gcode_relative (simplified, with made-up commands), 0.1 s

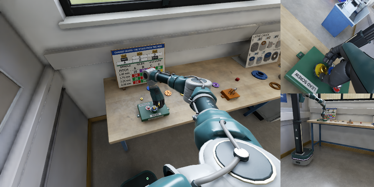R 468 -334 937, -9 -1 -100, -100 -2 9, 29, tips 15 25 124, 24 69 126, 6 68 125, -10 40 66, -22 40 59. Base. Head -25 51. Camera 124 -36 1601, 57 -26 -78, -42 -91 0

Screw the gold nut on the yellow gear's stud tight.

G91 G1 X0.3 Y-0.5 Z0.3 A0.0 B0.0 C0.0 S28.8
